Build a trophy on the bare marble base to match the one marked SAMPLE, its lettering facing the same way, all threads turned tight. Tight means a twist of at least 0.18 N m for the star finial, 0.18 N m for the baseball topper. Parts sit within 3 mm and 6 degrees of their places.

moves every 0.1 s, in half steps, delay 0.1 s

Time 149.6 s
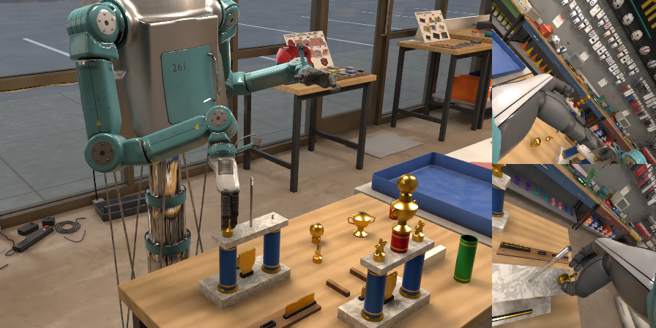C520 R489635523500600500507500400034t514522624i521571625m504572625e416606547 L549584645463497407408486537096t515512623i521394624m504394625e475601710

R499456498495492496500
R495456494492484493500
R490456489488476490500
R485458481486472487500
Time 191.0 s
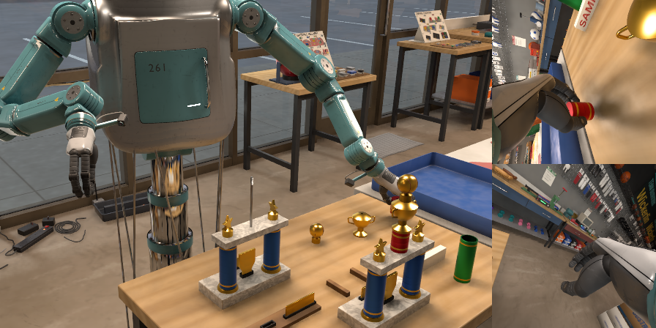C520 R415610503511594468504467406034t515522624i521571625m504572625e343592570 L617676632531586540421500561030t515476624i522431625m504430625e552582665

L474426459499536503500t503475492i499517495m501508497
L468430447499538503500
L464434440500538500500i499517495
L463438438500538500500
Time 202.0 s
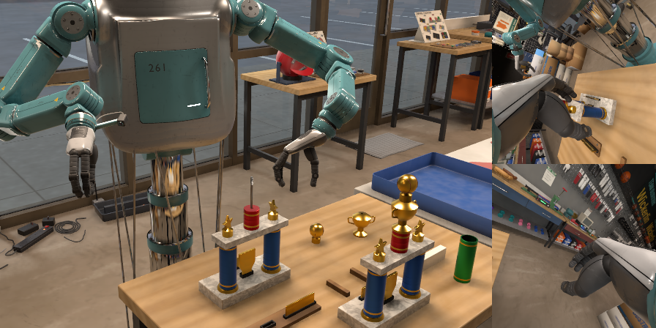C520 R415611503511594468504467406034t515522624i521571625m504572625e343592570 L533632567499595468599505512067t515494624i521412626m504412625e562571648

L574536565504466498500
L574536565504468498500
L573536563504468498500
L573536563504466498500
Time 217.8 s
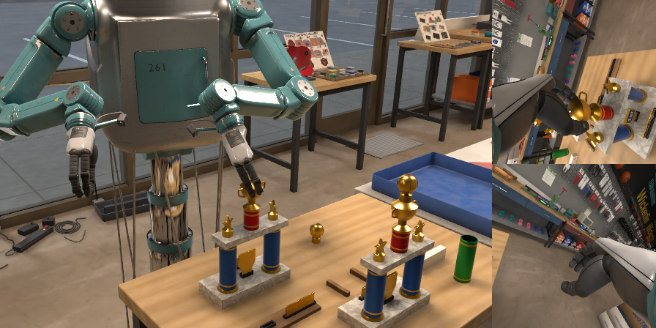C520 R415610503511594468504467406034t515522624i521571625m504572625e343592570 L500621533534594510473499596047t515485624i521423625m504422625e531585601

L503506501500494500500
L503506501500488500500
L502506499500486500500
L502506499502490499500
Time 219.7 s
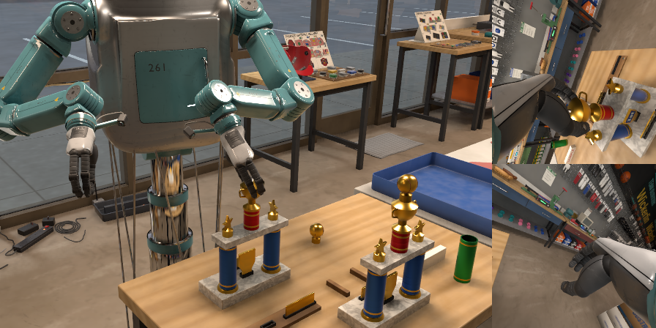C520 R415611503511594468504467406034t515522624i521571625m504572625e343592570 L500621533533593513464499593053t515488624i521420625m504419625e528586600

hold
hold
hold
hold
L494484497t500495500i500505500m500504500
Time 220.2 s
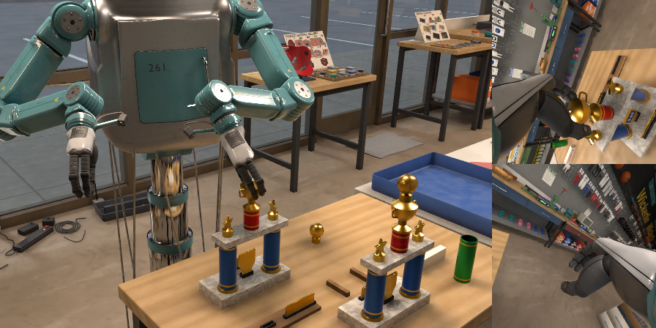C520 R415611503511594468504467406034t515522624i521571625m504572625e343592570 L500621533533593513464499593063t515493624i521414625m504414625e528586600

L488464495m500505500
L486446494t500497500i500501500m500500501
L493440495t500494500i500503500m500501500
L521454502501500502500t500499500i500501500m500502500
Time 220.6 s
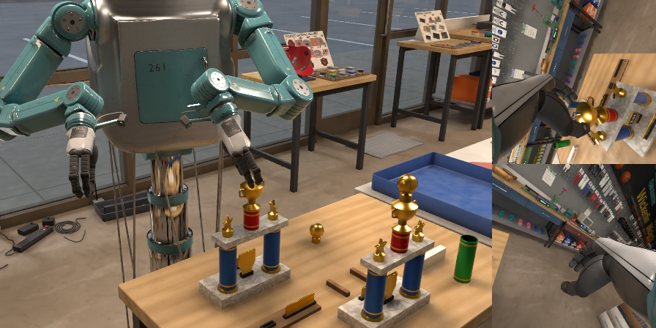C520 R415611503511594468504467406034t515522624i521571625m504572625e343592570 L498612532533594513464499593056t515489624i521417625m504417625e527584597

L556478512501498502500t500496500i500504500
L583506520495488503500t500501500i500501500
L596526525490478503500i500499500e560508559
L600536527487472505500i500499500e556508565
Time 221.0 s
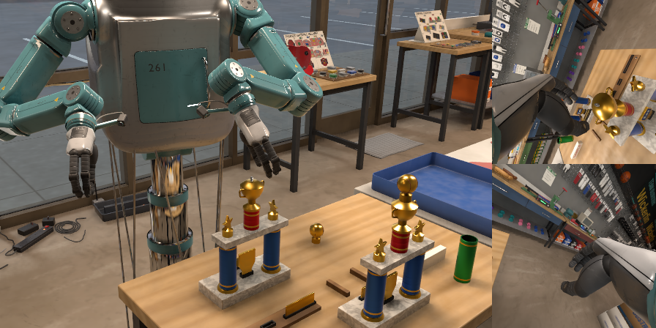C520 R415611503511594468504467406034t515522624i521571625m504572625e343592570 L511610535530594513459501591051t515486624i521420625m504419625e534582600

L599540530486468507500
L594544542488466506500
L587548554488464506500
L572548566488464506500
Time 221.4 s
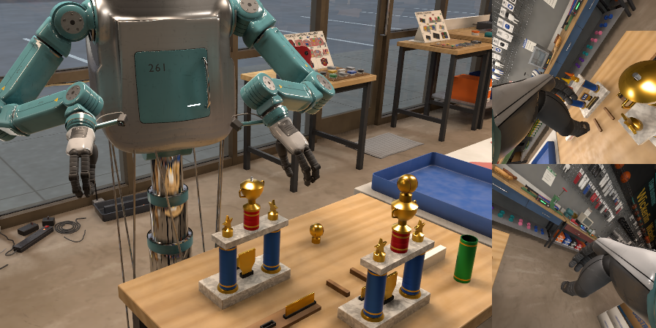C520 R415611503511594468504467406034t515522624i521571625m504572625e343592570 L531619543523597510438507578053t515487624i521419625m504419625e544585616

L560548577488464506500
L547548586490464507500e522504586
L534548593490464507500
L521548597491464509500
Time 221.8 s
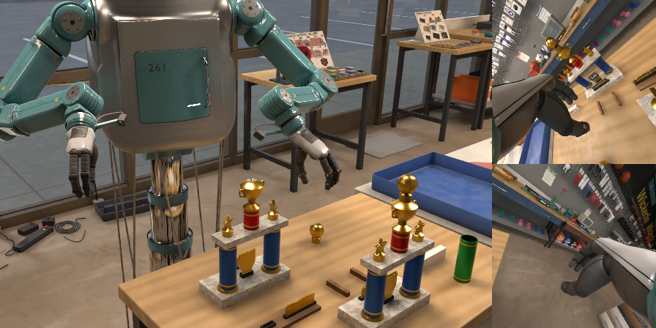C520 R415610503511594468504467406034t515522624i521571625m504572625e343592570 L543629560515599506419509558053t515487624i521419625m504419625e549587634

L512550597491466509500
L507556593493464508500
L506568585496464509500
L505580571496464509500e486506548
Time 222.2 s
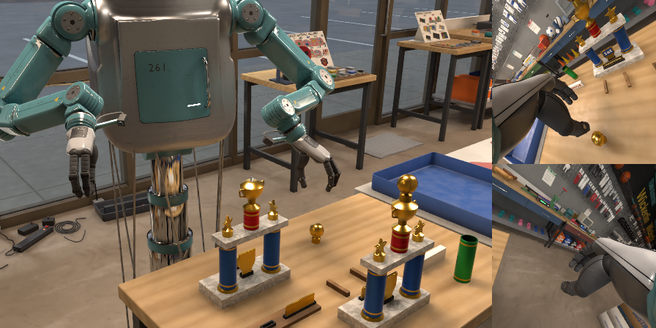C520 R415610503511594468504467406034t515522624i521571625m504572625e343592570 L545641580507600503406506534053t515487624i521419625m504419625e550588652

L506590560496466509500e482510534
L504596543497474508500e475518522
L501596529498484505500e472524510
L501578515e476522501
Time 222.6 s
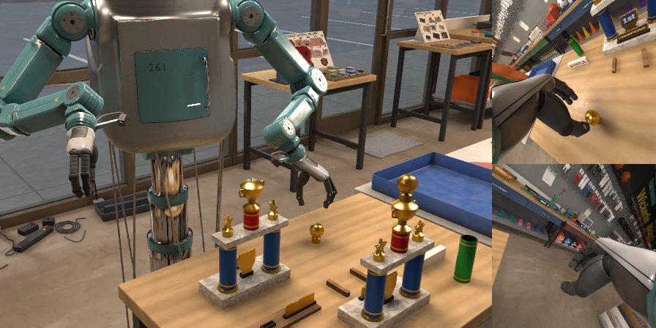C520 R415610503511594468504467406034t515522624i521571625m504572625e343592570 L546661592500600501401500513053t515487624i521419625m504419625e546590660

L500556504500498500500e482518496
L498530501
hold
hold
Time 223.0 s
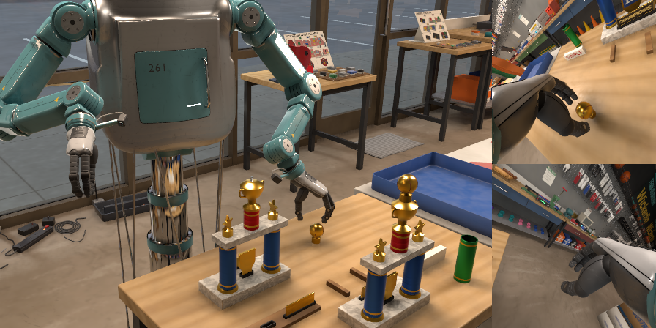C520 R415611503511594468504467406034t515522624i521571625m504572625e343592570 L546671593500600501401500511053t515487624i521419625m504419625e542594660

hold
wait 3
L513508500497500499500
L526516498
L521528498
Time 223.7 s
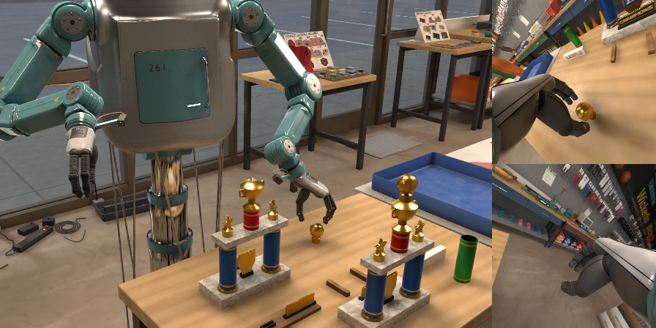C520 R415611503511594468504467406034t515522624i521571625m504572625e343592570 L548672593500600500401500511053t515487624i521419625m504419625e542594660

L511538499
L502534499
L500524500
L500512500
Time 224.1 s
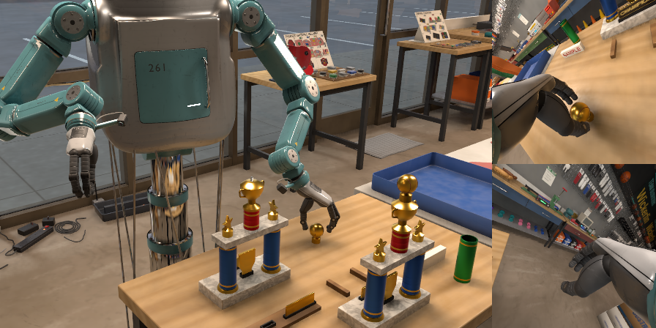C520 R415611503511594468504467406034t515522624i521571625m504572625e343592570 L550679593500600500401500511053t515487624i521419625m504419625e540595658

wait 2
Lt500497500i500503500m500503500
Lt500495500i500505500m500505500
Li500505500m500505500
Lt500496500i500505500m500505500
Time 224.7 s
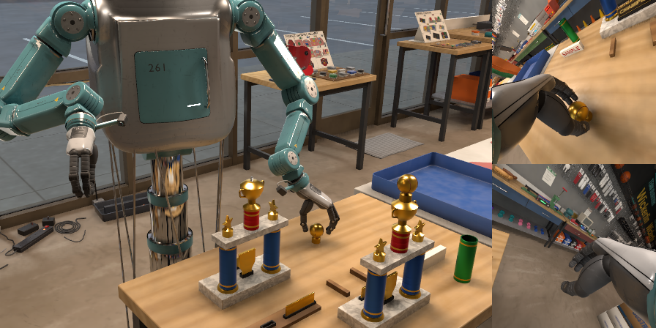C520 R415611503511594468504467406034t515522624i521571625m504572625e343592570 L550680593500600500401500511048t515485624i521422625m504422625e539596658

Lt500496500i500505500m500505500
Lt500496500i500505500m500505500
Lt500496500i500505500m500505500
Lt500501500i501500500m500505500
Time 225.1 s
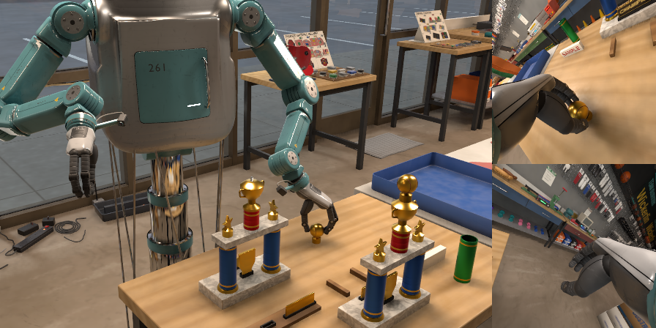C520 R415611503511594468504467406034t515522624i521571625m504572625e343592570 L550680593500600500401500511038t515481624i521427625m504428625e539596658

Lt500494499i500504499m500501499
Lt501487498i500507499m500502499
Lt501481496i499511497m500503498
Lm500505499
Lt501483496i499512497m500507498
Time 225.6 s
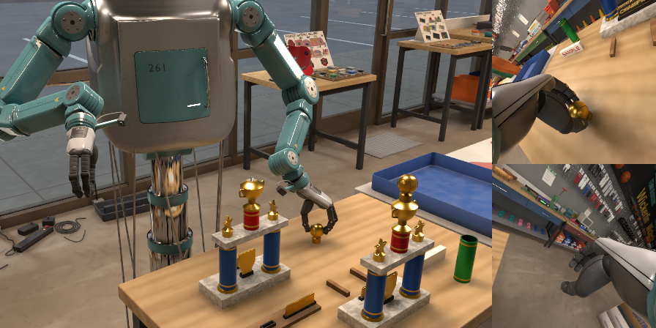C520 R415611503511594468504467406034t515522624i521571625m504572625e343592570 L550680593500600500401500511035t515479624i521429625m504429625e539596658

hold
hold
L500480500
L499454498
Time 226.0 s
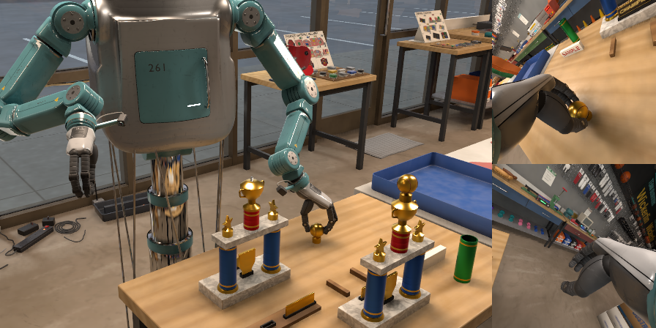C520 R415611503511594468504467406034t515522624i521571625m504572625e343592570 L550680593500600500401500511035t515479624i521429625m503430625e539596658

L492430488e525480505
L482412478500502500500e525480496
L471406465500512500500e521484489
L463408454501524502500e517488480
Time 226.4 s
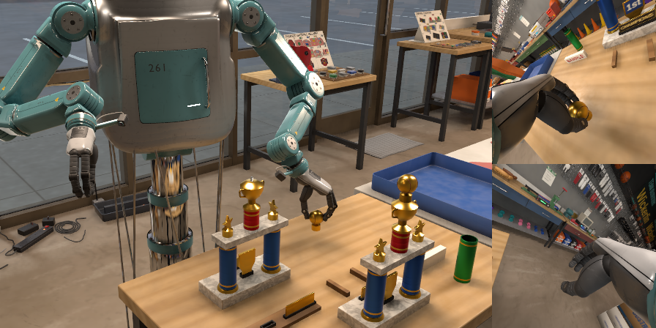C520 R415611503511594468504467406034t515522624i521571625m504572625e343593570 L548666590500600499401500511034t515479624i521429625m503430625e544592659

L457412448503532501500e515492472
L453416443502536499500e512494462
L451420440500536500500e508496455
L450422438500536500500e506498450
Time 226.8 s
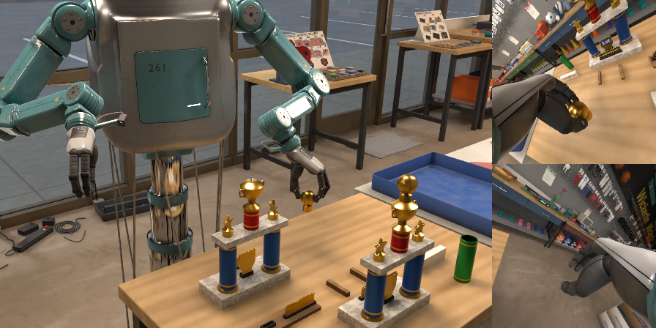C520 R415610503511594468504467406034t515522624i521571625m504572625e343592570 L539646580500600500405500533034t515479624i521429625m503430625e547590654

L448422439500536500500
L448420439501536502500
L451420440501536502500
L451422440500538500500
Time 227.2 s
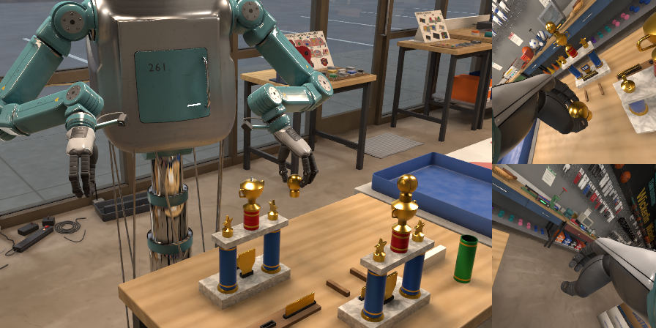C520 R415611503511594468504467406034t515522624i521571625m504572625e343592570 L528629566500600500418500557034t515479624i521429625m503430625e547590641

L448422439500538500500
L448422439500536500500e495480420
L451422440500536500500
L450422438501536502500
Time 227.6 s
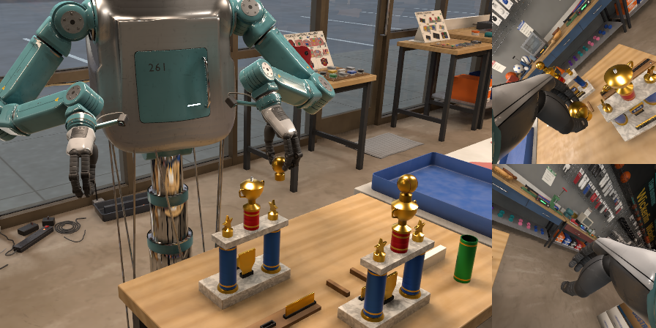C520 R415611503511594468504467406034t515522624i521571625m504572625e343592570 L517612553500600500436500577034t515479624i521429625m503430625e546588625

L447426437499532503500
L448436439498528501500
L455464447500518500500
L464496456
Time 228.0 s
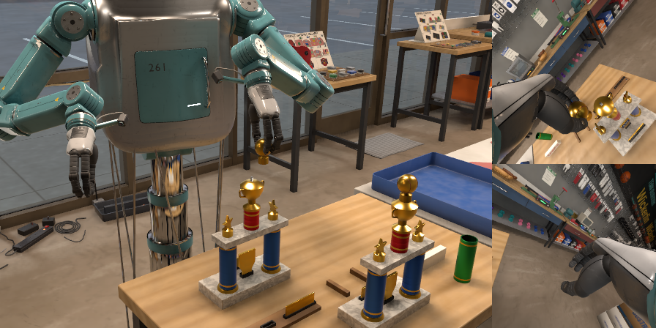C520 R415611503511594468504467406034t515522624i521571625m504572625e343592570 L506597540500600500457500590034t515479624i521429625m503430625e542582608

L479524473
L492536488
L499528498
L501510502t500483497
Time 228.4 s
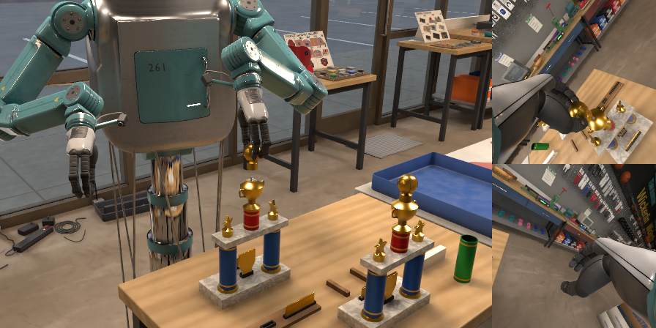C520 R415611503511594468504467406034t515522624i521571625m504572625e343592570 L501600533500600501460499592034t515479624i521429625m503430625e537582603

hold
hold
hold
hold
